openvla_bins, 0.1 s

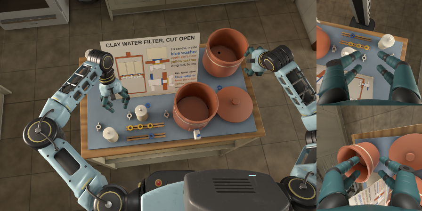R 384 -180 987, -1 -13 99, 2 99 13, 43, tips 19 -30 131, 19 30 131, -19 30 131, -19 -30 131. L -166 -2 971, 15 69 71, -95 30 -10, 36, tips 18 26 131, 19 -27 131, -19 -26 131, -19 26 131. Base. Camera 1941, 0 -32 -95

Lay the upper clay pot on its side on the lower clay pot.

128 128 128 128 128 128 99 128 128 128 128 128 128 128 128 128 128 128 128 128 128 128 128 128 128 82 128 128 128 128 128 128 128 128 128 128 128 128 132 128 134
